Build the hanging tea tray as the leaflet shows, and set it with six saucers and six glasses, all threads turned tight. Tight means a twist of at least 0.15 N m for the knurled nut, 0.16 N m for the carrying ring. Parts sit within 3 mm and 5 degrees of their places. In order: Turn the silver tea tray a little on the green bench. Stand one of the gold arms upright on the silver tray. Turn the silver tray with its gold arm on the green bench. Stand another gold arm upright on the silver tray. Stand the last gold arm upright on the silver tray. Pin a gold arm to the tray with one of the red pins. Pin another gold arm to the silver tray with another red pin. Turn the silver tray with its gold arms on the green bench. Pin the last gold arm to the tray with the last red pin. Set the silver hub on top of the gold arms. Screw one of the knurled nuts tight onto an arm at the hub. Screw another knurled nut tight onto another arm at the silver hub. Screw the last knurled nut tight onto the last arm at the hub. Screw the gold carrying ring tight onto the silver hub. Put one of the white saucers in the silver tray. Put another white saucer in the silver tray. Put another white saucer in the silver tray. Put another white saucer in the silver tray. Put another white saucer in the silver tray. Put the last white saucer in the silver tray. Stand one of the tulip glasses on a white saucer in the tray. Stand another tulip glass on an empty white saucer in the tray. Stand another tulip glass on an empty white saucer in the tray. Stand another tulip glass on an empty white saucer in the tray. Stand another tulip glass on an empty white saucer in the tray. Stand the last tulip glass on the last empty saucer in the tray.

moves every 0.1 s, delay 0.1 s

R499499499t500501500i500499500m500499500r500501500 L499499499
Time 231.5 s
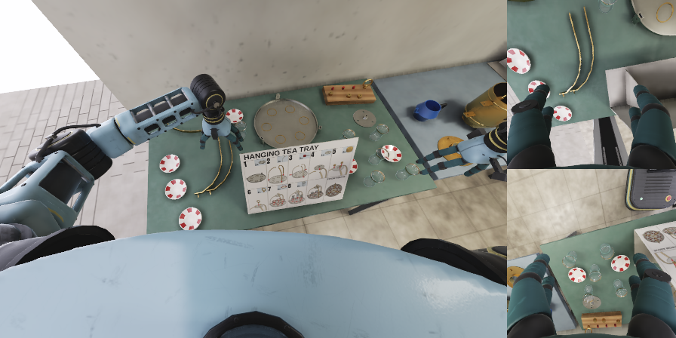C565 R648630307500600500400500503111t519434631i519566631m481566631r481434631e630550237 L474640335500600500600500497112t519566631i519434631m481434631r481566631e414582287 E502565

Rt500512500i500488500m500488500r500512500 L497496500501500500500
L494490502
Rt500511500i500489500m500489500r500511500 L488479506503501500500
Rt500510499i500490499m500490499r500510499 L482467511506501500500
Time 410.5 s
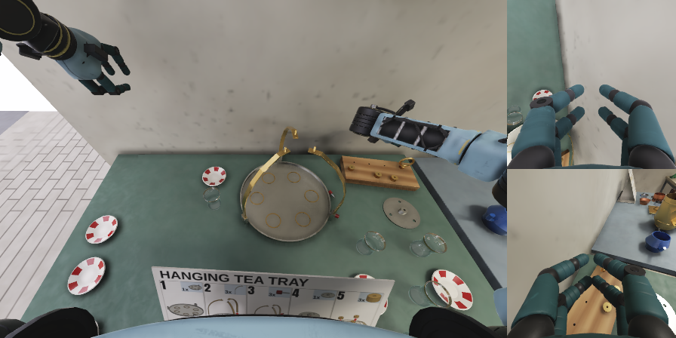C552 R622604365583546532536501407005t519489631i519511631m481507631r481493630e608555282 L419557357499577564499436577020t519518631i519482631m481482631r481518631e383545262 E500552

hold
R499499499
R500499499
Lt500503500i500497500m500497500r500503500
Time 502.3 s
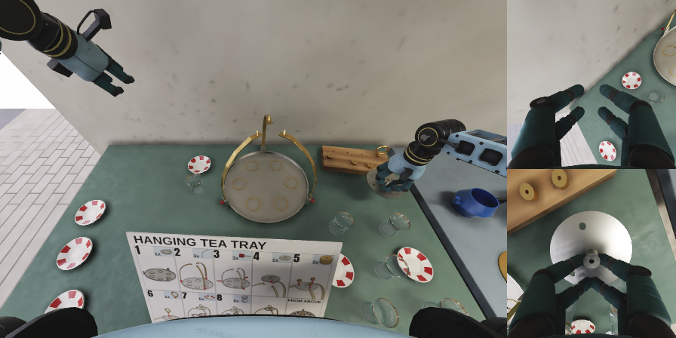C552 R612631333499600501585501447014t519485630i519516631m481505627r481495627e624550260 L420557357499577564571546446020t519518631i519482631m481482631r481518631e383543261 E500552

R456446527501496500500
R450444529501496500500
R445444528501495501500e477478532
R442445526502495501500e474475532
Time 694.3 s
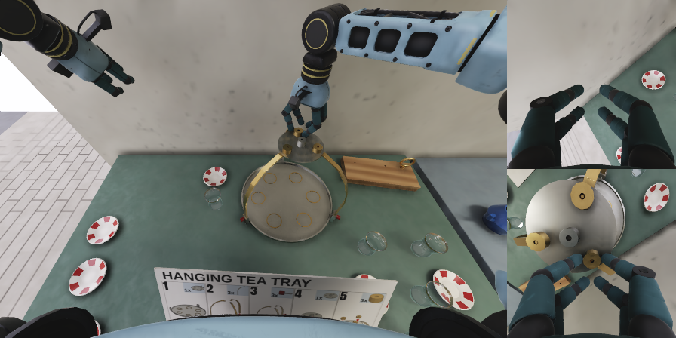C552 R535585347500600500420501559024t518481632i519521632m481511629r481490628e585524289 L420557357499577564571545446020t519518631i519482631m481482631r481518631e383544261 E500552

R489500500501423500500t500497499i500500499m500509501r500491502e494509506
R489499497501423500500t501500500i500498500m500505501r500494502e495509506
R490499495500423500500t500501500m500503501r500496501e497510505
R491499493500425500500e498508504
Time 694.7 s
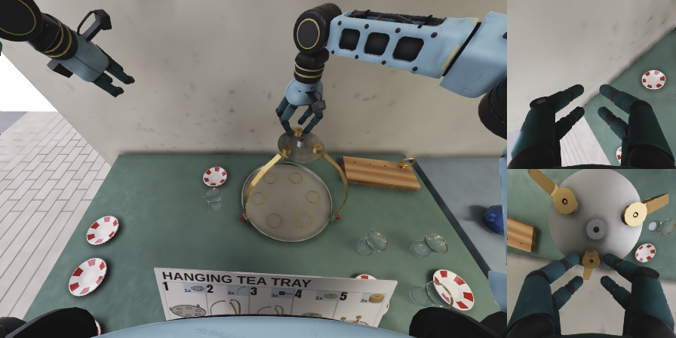C552 R531585348501600500405501468031t519476631i519524631m481522630r481479631e583527291 L420557357499577564571545446020t519518631i519482631m481482631r481518631e383544261 E500552

R493500492500435500500e500507503
R495500493500449500500e500505502
R497500494500468500500e500503501
hold
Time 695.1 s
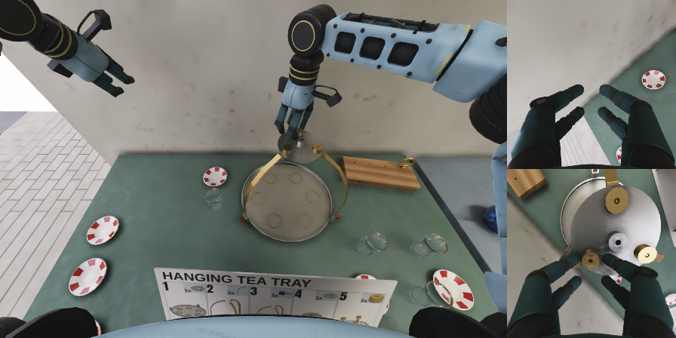C552 R528585346500600500444500417030t518476631i519523631m481523631r481477631e583529292 L420558357499577564571545446020t519518631i519482631m481482631r481518631e383544261 E500552

R501499498500494500500
hold
hold
hold
Rt500504500i500495500m500496500r500504500
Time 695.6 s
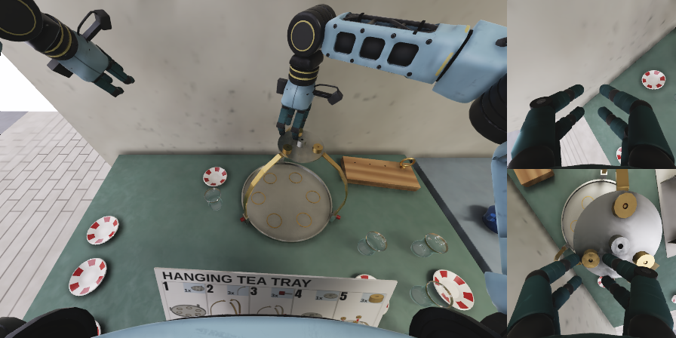C552 R528585346500600500456500410030t518476631i519523631m481523631r481477631e583529292 L420557357499577564571545446020t519518631i519482631m481482631r481518631e383544261 E500552

hold
Rt500504500m500495500r500504500
Rt500504500i500496500m500496500r500504500
Rt500504500m500496500r500504500
Rt500503499i500494498m500494498r500505498
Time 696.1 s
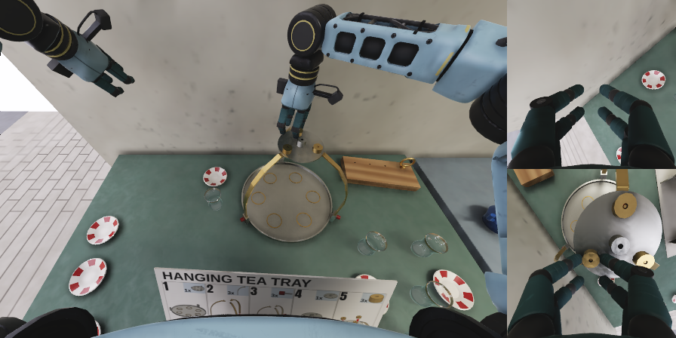C552 R528585346500600500456500410022t518480631i519518631m481519631r481481631e583529292 L420557357499577564571545446020t519518631i519482631m481482631r481518631e383544261 E500552

Rt500513494i500478490m500480491r500520491
Rt500522490i500466481m500469482r500531483
R501500500500506501500t500522489i500466480m500472483r500528483
R502499501500518501500t500522490i500466480m500479487r500521487
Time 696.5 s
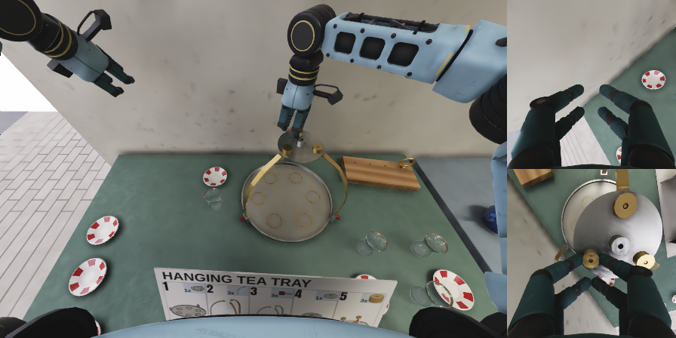C552 R528585346500600500456500410017t518483630i519516630m481505626r481494626e583529292 L420558357499577564571545446020t519518631i519482631m481482631r481518631e383544261 E500552

R504499503500535500500i500467482m500481489r500519489
R507499505500553500500t500520491i500468482r500518489e496496500
R509499505500566500500t500520492i500469483m500482490r500517490e497493498
R511499504500574500500t500519492i500470484m500483490e499492497
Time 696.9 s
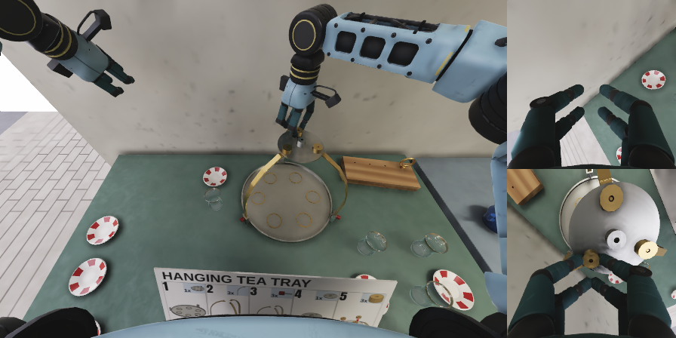C552 R529585347500600500430500428016t518483630i519516630m481505626r481494626e583529292 L420557357499577564571545446020t519518631i519482631m481482631r481518631e383544261 E500552

R513499502500576500500m500484490r500516491e501493497
R513499499500577500500t501518492i500471485m500484491e502492496
R513499497500577500500t501518493i500472486r500515492e504491495
R513499494500577500500m500485492e505490494
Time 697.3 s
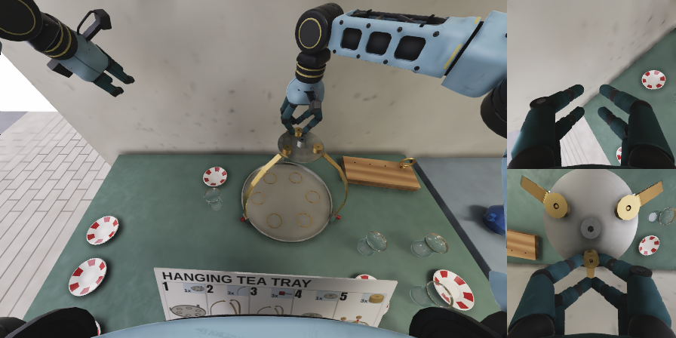C552 R532585348500600500400500504016t518483630i519516630m481505627r481494626e584526291 L420557357499577564571545446020t519518631i519482631m481482631r481518631e383544261 E500552

R511499492500571500500e505491494
R509499492500559500500e503492495
R506499493500542500500t500516494i500473487m500487493r500513493
R504499495499524500500t500515494i500475488m500488493r500512494
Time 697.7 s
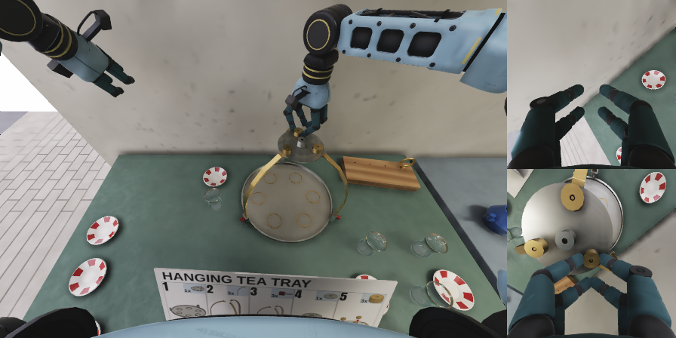C552 R536585347500600500433500574017t519483630i519516631m481505627r481494627e586523288 L420558357499577564571545446020t519518631i519482631m481482631r481518631e383544261 E500552

Rt500514495m500489494
Ri500476489m500490494r500511495
Rt500513495i500477490m500490495r500510495
Rm500491495
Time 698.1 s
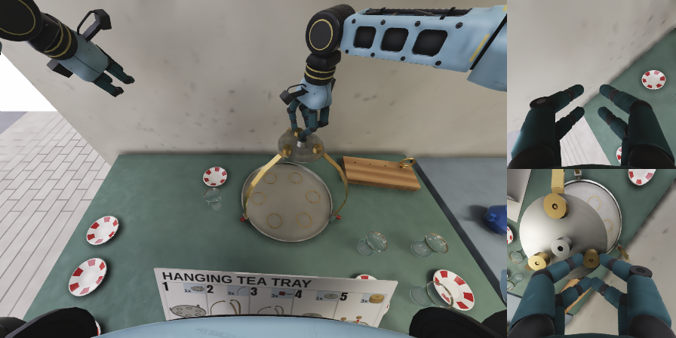C552 R536585346500600500450500587017t519483630i519516631m481505627r481494627e586522288 L420557357499577564571545446020t519518631i519482631m481482631r481518631e383544261 E500552

R501499498500498500500t500510497i500483494m500493497r500507497
R500499500500488500500t500503499i500494498m500498499r500502499
R498500502500474500500t500499500i500501500m500501500r500499500
R496500504500455500500t500497500i500503500m500503500r500497500e494508506
R493500505501439500500t500495500i500504500m500505500r500495500e492509508
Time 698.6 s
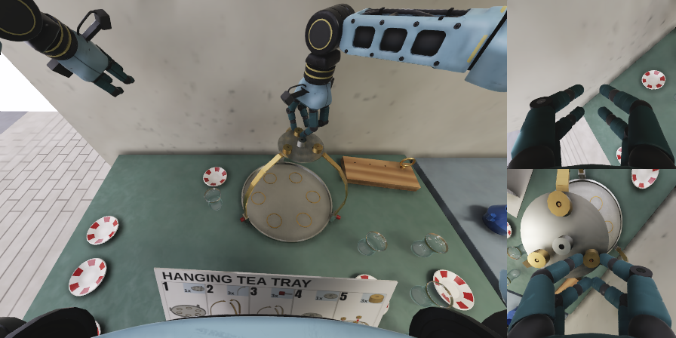C552 R536585346500600500441500581019t519482631i519518631m481506627r481493627e586523288 L420557357499577564571545446020t519518631i519482631m481482631r481518631e383544261 E500552

R491500504501429500500t500494500i500504499m500511502r500489502e492510508
R489499503501425500500t500496501m500512503r500488503e492511508
R489499500500423500500t500499501i500502500m500511503r500490503e493510507
R489500497500423500500t500501500m500508502r500493502e494509506
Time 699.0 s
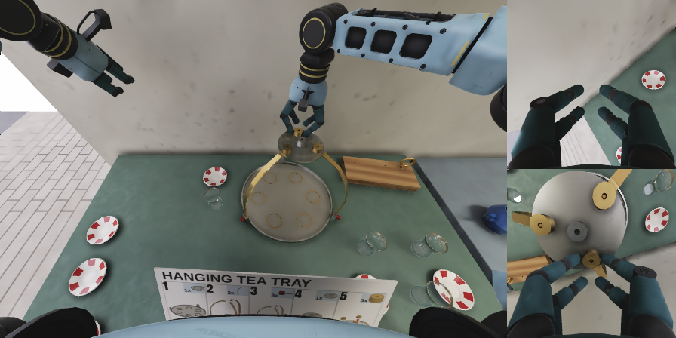C552 R533585348500600500402500522029t519476631i519522631m481515629r481484629e584526290 L420557357499577564571545446020t519518631i519482631m481482631r481518631e383544261 E500552

R489500495500423500500e497508504
R490500493501425500500e499508504
R493499492501435500500e500507503
R496500493500449500500e500505502
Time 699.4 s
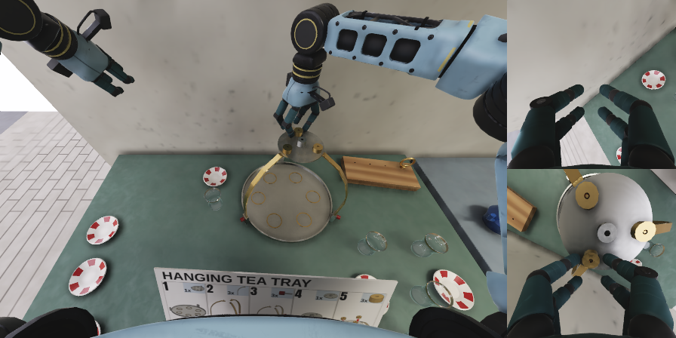C552 R529585347500600500420500440029t519477631i519523631m481522631r481478631e583528292 L420557357499577564571545446020t519518631i519482631m481482631r481518631e383544261 E500552

R498499494500468500500
hold
R500500498500494500500
R501500499
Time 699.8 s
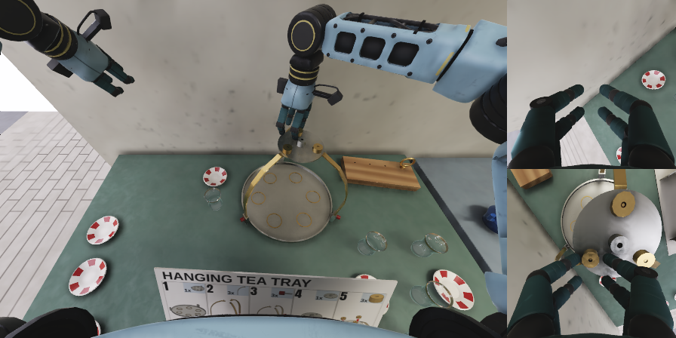C552 R528585346500600500455500411029t519477631i519523631m481522631r481478631e584529292 L420557357499577564571545446020t519518631i519482631m481482631r481518631e383544261 E500552

hold
hold
Rt500504500i500495500m500496500r500504500
hold
Rt500504500i500495500m500496500r500504500
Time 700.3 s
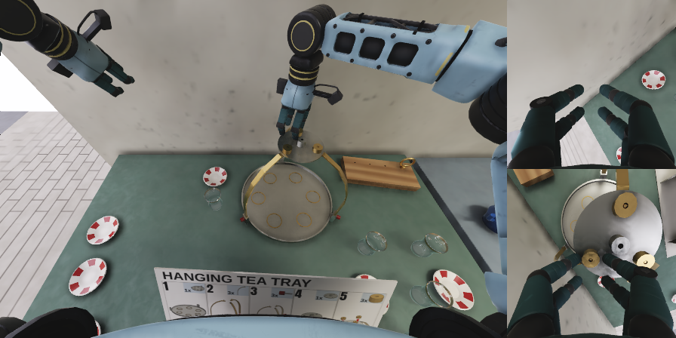C552 R528585346500600500456500410026t519479631i519522631m481521631r481479631e583529292 L420557357499577564571545446020t519518631i519482631m481482631r481518631e383544261 E500552

Rt500504500i500495500m500496500r500504500
Rt500502499i500495498m500496499r500504499
Rt500512495i500481492m500482492r500518492
Rt500521489i500468482m500470483r500530483
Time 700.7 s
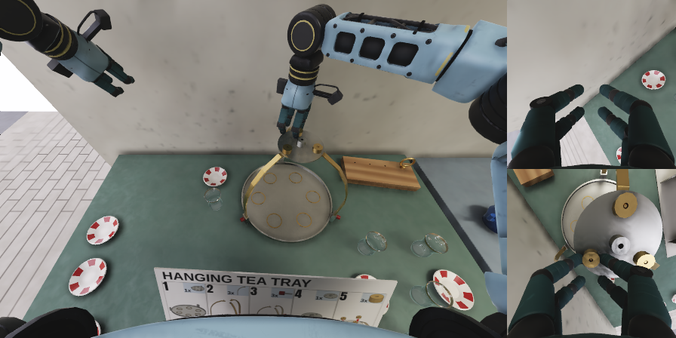C552 R528585346500600500456500410020t519481631i519518631m481517631r481483631e583529292 L420557357499577564571545446020t519518631i519482631m481482631r481518631e383544261 E500552

Rt500524487i500465478m500469480r500531480
R501499499500506500500t500524489i500465479m500477486r500523486
R502498501500518500500m500479487r500521487
R504498503500535500500
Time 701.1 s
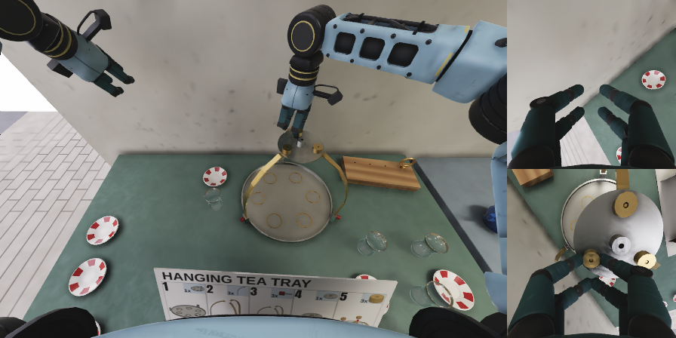C552 R528585346500600500455500411016t519484629i519516630m481505625r481495625e583529292 L420557357499577564571545446020t519518631i519482631m481482631r481518631e383544261 E500552

R507499504500553500500t500523490i500466480e498496499
R510499504501566500500t500522490i500466481m500480488r500520488e498494499
R511499503500574500500e499492497
R513499501500576500500t500521491i500468482m500481489r500519489e501492496
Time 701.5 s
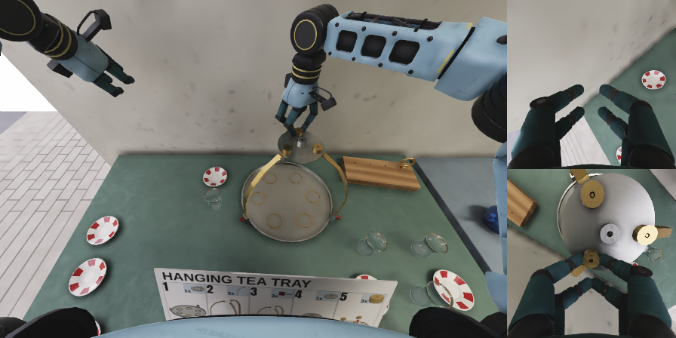C552 R530585347500600500418500443016t519483630i519516630m481505626r481495626e583528292 L420558357499577564571545446020t519518631i519482631m481482631r481518631e383544261 E500552

R513498499500577500500t500520491i500469483m500482489r500518489e502492496
R513498496500577500500i500470484m500483490r500517490e504492495
R512498494500577500500t500519492i500471485m500484491r500516491e505491494
R511499492500571500500e504491494
